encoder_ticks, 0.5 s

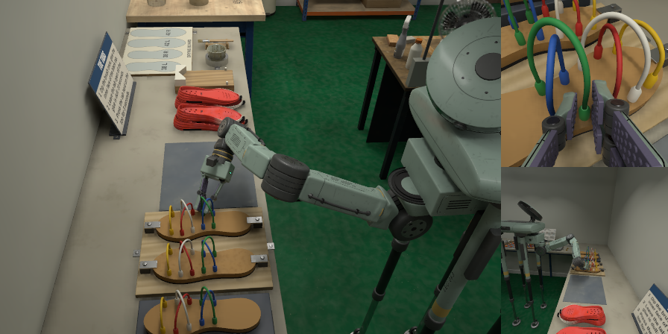R joints -5 116 110 93 -82 -112 42, 755 -161 65, 39 71 -59, 87 -49 0, 15. Torso joints 603. Base. Camera 736 752 1027, -9 -74 -66, -99 10 3
1990,3368,3304,3101,1117,771,2525,15,603,0,0,2048

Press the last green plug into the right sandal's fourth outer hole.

1979,3370,3270,3095,1090,778,2536,17,603,0,0,2048
